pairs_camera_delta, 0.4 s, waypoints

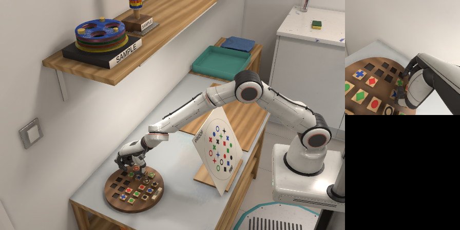R -194 270 1600, -3 85 52, -90 -25 37, 22, tips 24 35 156, 24 95 156, 9 62 101, -14 57 89, -30 56 81. Base. Camera 1971, -2 -80 -60

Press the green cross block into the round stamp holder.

position x=-23 y=-6 z=+8 rotation rx=+4.6 ry=+2.4 rz=-0.5 grip=+5 thumb thumb_x=+0 thumb_y=-2 thumb_z=-1 index index_x=-1 index_y=+5 index_z=+0 middle middle_x=-1 middle_y=+0 middle_z=+4 ring ring_x=+0 ring_y=+0 ring_z=+4 little little_x=+0 little_y=+0 little_z=+4 | base forward=+0 left=+0 turn_left=+0.0
